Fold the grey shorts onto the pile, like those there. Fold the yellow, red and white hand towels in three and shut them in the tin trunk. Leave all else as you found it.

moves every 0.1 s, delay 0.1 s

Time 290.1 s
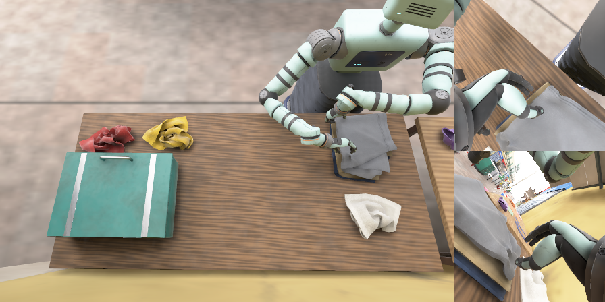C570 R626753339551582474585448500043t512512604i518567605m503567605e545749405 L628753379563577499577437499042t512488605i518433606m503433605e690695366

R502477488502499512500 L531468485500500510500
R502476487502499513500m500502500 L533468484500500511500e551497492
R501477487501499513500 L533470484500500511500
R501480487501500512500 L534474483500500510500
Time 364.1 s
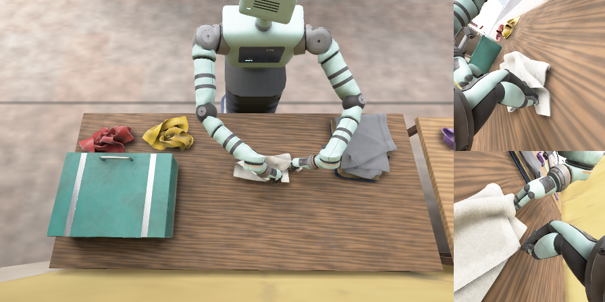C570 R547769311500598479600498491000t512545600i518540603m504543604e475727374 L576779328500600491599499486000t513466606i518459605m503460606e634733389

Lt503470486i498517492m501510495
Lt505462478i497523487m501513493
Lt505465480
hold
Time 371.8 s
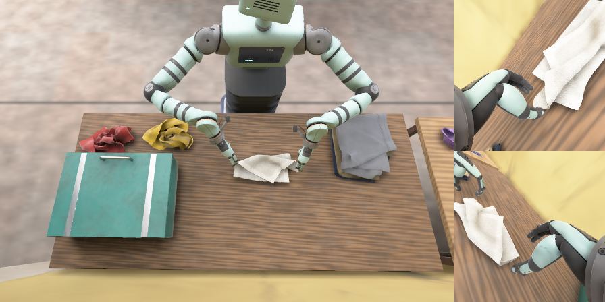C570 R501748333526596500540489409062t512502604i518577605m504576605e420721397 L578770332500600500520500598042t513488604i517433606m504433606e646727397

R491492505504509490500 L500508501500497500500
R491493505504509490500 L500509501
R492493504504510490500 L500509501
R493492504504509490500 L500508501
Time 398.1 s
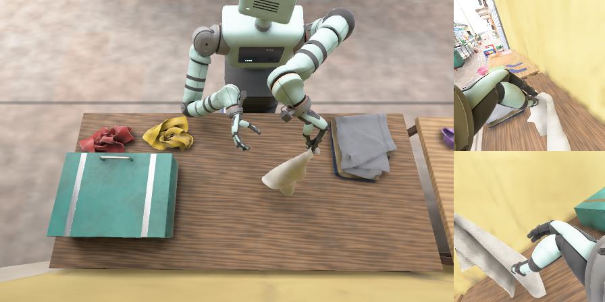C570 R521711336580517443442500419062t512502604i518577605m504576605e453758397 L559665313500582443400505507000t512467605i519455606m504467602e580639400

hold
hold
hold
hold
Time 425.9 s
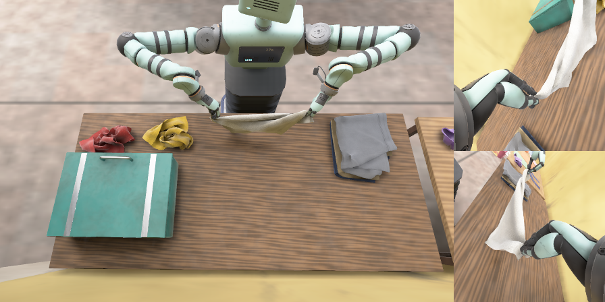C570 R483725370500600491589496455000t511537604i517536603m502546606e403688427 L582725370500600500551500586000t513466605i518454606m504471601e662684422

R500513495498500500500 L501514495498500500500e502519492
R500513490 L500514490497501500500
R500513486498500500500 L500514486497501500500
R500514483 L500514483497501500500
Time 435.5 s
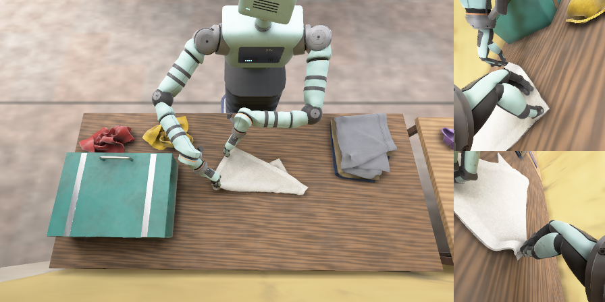C570 R482771308500597475589488456000t511537604i517536603m502547606e427729392 L500778350501600500552500585036t513485605i517437605m503437605e587734376

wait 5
L501498500
hold
hold
hold
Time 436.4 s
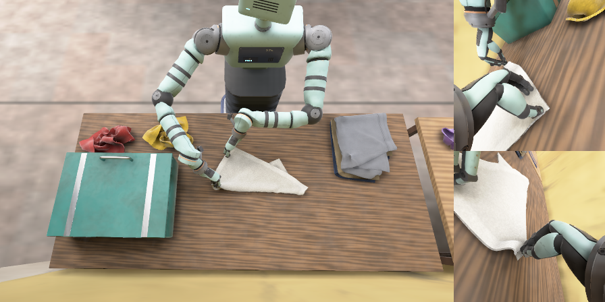C570 R482771308500597475589488456000t511537604i517536603m502547606e427729392 L501778350501600500553500585036t513485605i517437605m503437605e587734376

L501499500
L500499498
L499498497
L499498497
L500499498
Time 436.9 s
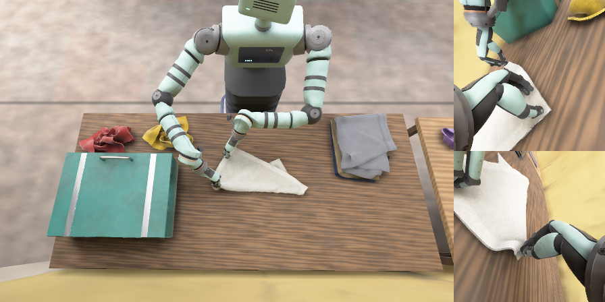C570 R482771308500597475589488456000t511537604i517536603m502547606e427729392 L500778348501600500553500585036t513485605i517437605m503437605e587734376

hold
hold
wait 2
L501500501
L501501501
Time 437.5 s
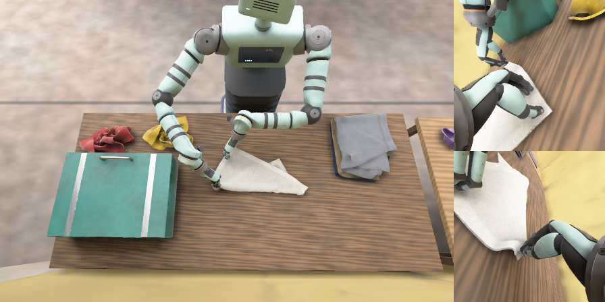C570 R482771308500597475589488456000t511537604i517536603m502547606e427729392 L500778348501600500553500585036t513485605i517437605m503437605e587734376

L501501501
L501501501
L501501501
hold
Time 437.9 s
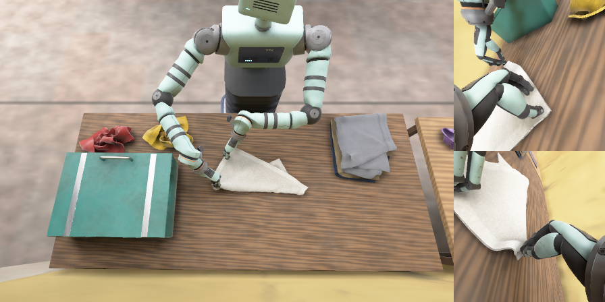C570 R482771308500597475589488456000t511537604i517536603m502547606e427729392 L500779348501600499553500585036t513485604i517437605m504437605e587735376

L501500501i500500501
hold
Lm500499500
Li501499500
R501498501
hold
Lt500495500i500505500m500504501
L500501500
Lt500495500i500505500m500505500
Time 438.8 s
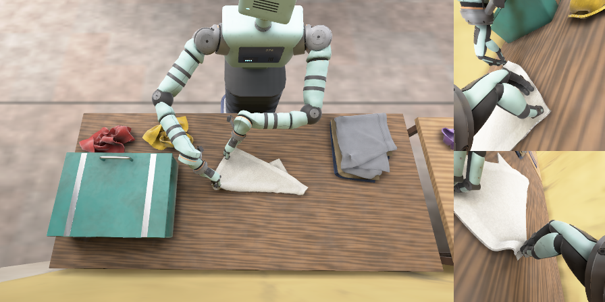C570 R482771308500597475589488456000t511537604i517536603m502547606e427729392 L500779348501600499553500585031t513483605i518439606m504439605e587735376

L500500500t500495500i500506500m500505500
L500501500i500506500m500505500
L500501500t500496500i500506500m500505500
L500501500t500495500i500506500m500505500
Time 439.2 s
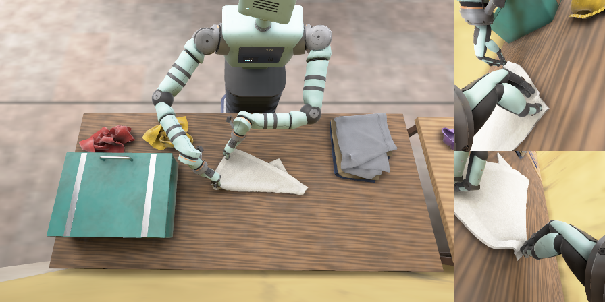C570 R482771308500597475589488456000t511537604i517536603m502547606e427730392 L500779347501600499553500585022t513479605i518445606m504444605e586735376

L500500500t500495500i500507500m500505500
L500500500t500495500i500507500m500505500
L500501500t500495500i500507500m500505500
L500501500t500494500i500508499m500505500
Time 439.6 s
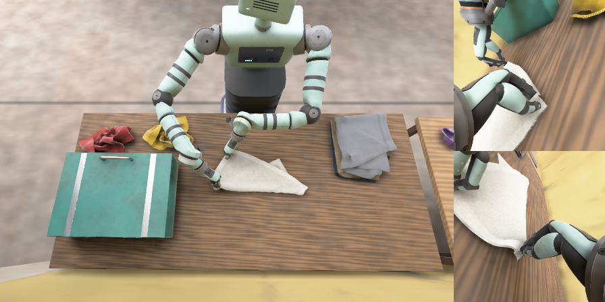C570 R482771308500597475589488456000t511537604i517536603m502547606e427730392 L499779347501600499552500585012t513475605i518451606m504449605e586734376

L500501500t500494500i500508499m500505500
L500501500t500494500i500508498m500505500
L500501500t500493499m500505500
Lt500497499i500502499m500505500
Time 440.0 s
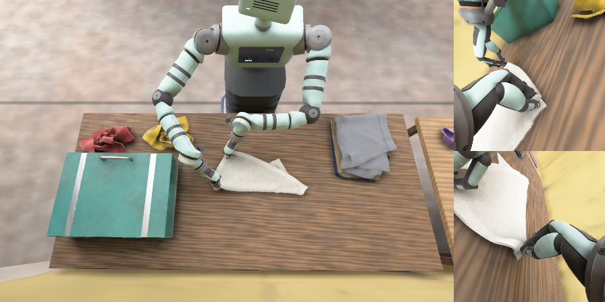C570 R482771308500597475589488456000t511537604i517536603m502547606e427729392 L499779346501600499553500585004t512472606i518457606m504455606e585734376

Lm500506500
L501501501m500506500
Lt501490497i499505498m500503498
Lt503476491i498514494m500506495
Lt505465483i497521489m501510492
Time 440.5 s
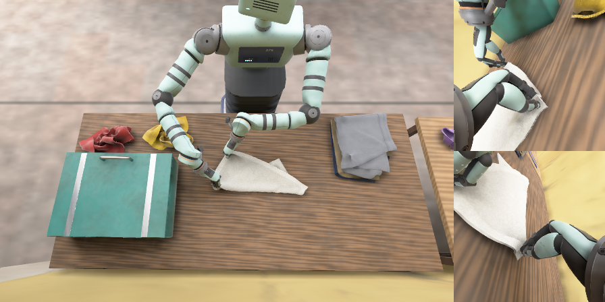C570 R482771308500597475589488456000t511537604i517536603m502547606e427730392 L499779346501600499553500585003t512473605i518456606m504458607e585734376

L501500501t506463480i497523487m501512493
Lm502511494
Lm503509495
Lm502510494
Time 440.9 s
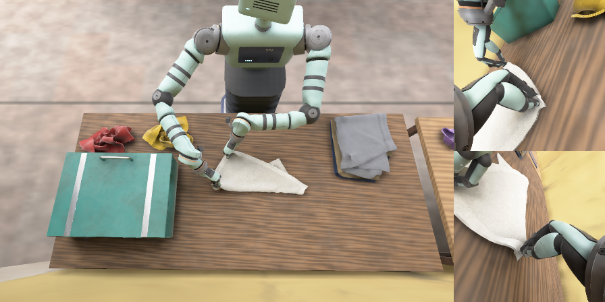C570 R482771308500597475589488456000t511537604i517536603m502547606e427729392 L499779346501600500553500585000t512470605i518458605m502459604e585734376

Lt505464480i497523487
hold
hold
hold
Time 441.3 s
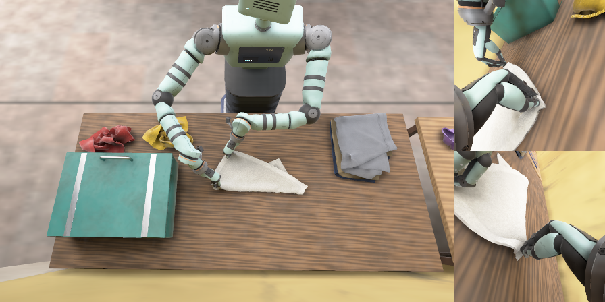C570 R482771308500597475589488456000t511537604i517536603m502547606e427729392 L499779346501600499553500585000t513470605i518458605m504459605e585734376

R501497501 L501494501
R501495501 L501487501
R501492501 L501481501
R501490501 L501478501
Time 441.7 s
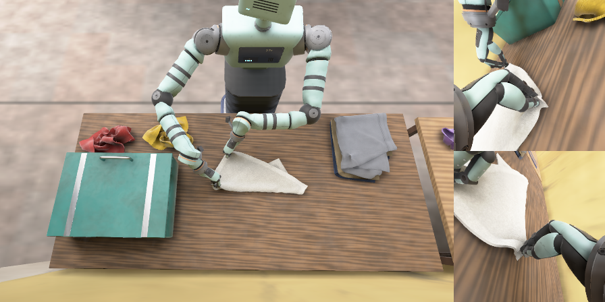C570 R482770308500597475589488456000t511537604i517536603m502547606e427729392 L499776346501600500553500585000t513470605i518458605m504459605e585733376

R501489502499501500500 L503477502500502500500
R501488503499502500500 L504477502500504501500
R502486504500502500500 L506477502500504501500
R502485505500502500500 L509478503501504500500
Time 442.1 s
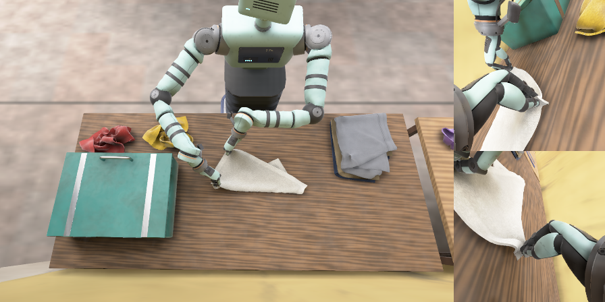C570 R482765309500597474588488454000t511537604i517536603m502547606e426726393 L500766346500600499556501583000t513470605i518458605m504459605e588728373

R502485506 L511479503500505500500
R502484507500501499500 L513479503500505500500
R502483508500502499500 L514480503500504500500
R503484508 L514483504500503500500
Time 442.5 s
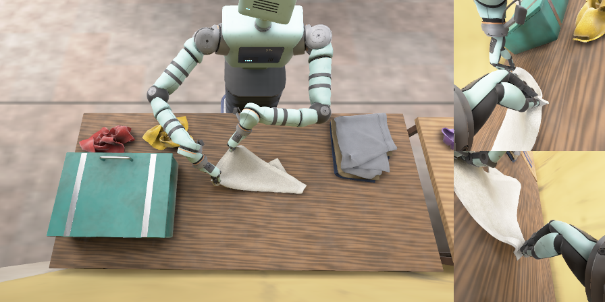C570 R483759311500597474587487452000t511537604i517536603m502547606e423723394 L505757347500600499562501579000t513470605i518457605m504459605e594723372

R502487506500501500500 L512486504501503500500
R502490505 L509489503
L505494501500501500500
hold
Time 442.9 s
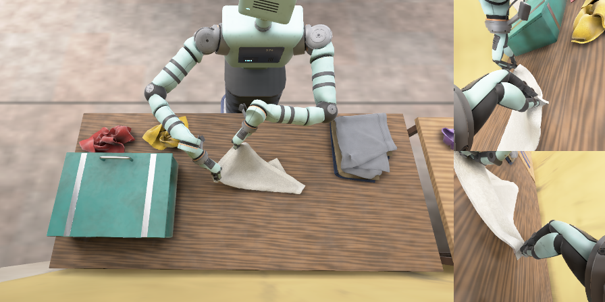C570 R484755313500597474586487451000t511537604i517536603m502547606e422721394 L509753348500600500564500577000t513470605i518457605m504459605e598721372

R501498501
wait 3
R501498501
hold
hold
R504492502500501500500 L506492501500502500500
R506485504500502500500 L511485502499504500500
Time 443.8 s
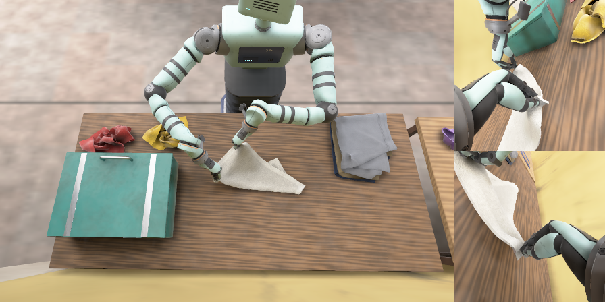C570 R484755313500597474586487451000t511537604i517536603m502547606e422721394 L509753348500600500564500577000t513470605i518457605m504459605e597721372

R508480507500503499500 L516479501498506500500
R509477509500504499500 L519475501499508500500
R509476509500504499500 L519474502499508499500
R509476509500503499500 L519474502499508499500
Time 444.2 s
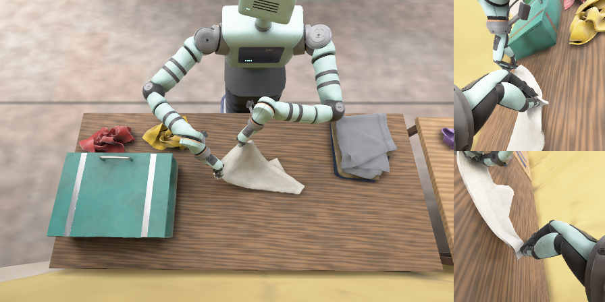C570 R487746316500597474584486447000t511537604i517536603m502547606e421716394 L516744348500600498572502569000t513470605i518457606m504459605e606715372

R509475510500503499500 L518474501499508500500
R509475510500504499500 L518474501498508500500
R509475510500504499500 L518473501498507499500
R509476511500503499500 L517473501499507499500
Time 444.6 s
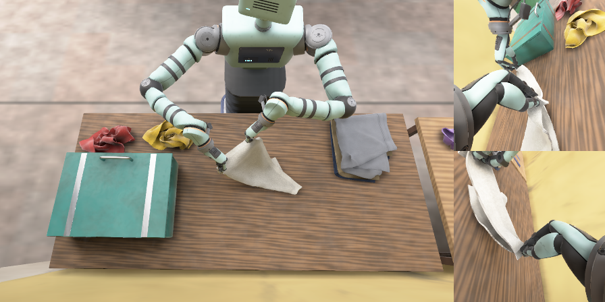C570 R490737319500597474581485443000t511537604i517536603m502547606e420712394 L523734348500600496579503561000t513469605i518457606m505459605e612711372

R509475511500503499500 L517474501499508500500
R509475512500503499500 L517474501499508500500
R509475512500504499500 L517473502498508499500
R509475512500504499500 L516473502498508499500
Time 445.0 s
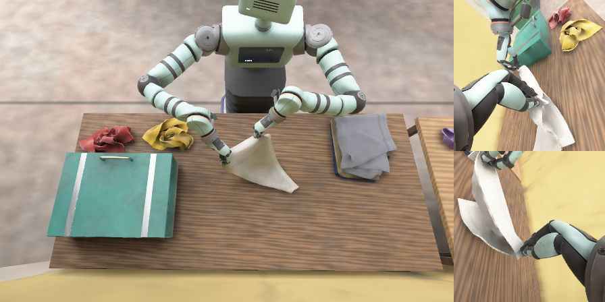C570 R494726324500596474577483438000t511537604i517536603m502547606e420704393 L531722348500600493586503550000t513469605i518457606m505459605e620704374

R509475513500503499500 L515474501499508499500
R509475513501504499500 L515474501499508499500
R510474513501505499500 L515473502498508499500
R511473513501505499500 L516472502497508499500
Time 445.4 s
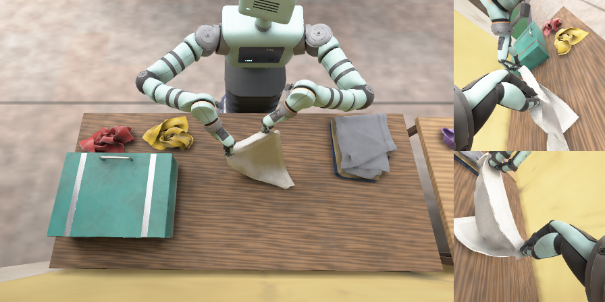C570 R498717328500597474573482434000t511537604i517536603m502547606e421699392 L537712348500600491591503540000t513469605i518457606m505459605e623699376

R511472514501505499500 L516471503497508499500
R511471515501505499500 L516471504498508499500
R510472515501506499500 L516471505498508499500
R510472515501506498500 L515471505497508498500
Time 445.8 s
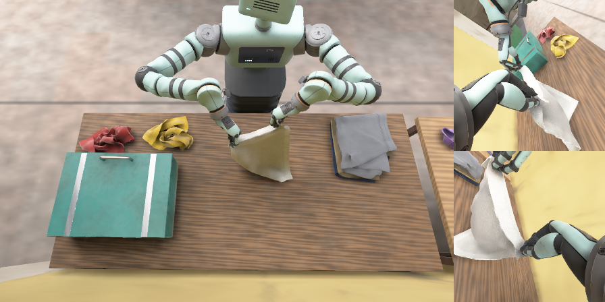C570 R503704335499597476566482427000t511537604i517536603m502547606e424688391 L544698349500599487596504527000t514469605i518457606m505459605e627692378

R510472516501505498500 L514472505497508498500
R509473517501505499500 L513473506498508499500e500490502
R508475518501506499500 L512474506498508499500e498491501
R508476519502506498500 L510475507497509498500
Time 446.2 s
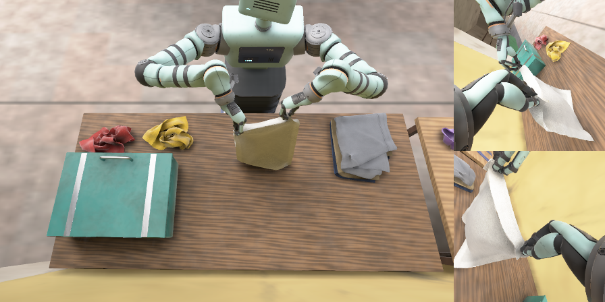C570 R507692342499597477559482422000t511537604i517536603m502547606e428679391 L551686350500599483599503515000t514469605i518457606m505459605e628686380

R507477520502505498500 L508477507497508498500
R505479520501505499500 L507479508498507499500
R503481521502504500500 L505481511500505499500
R503482523504502500500 L504482515502503499500
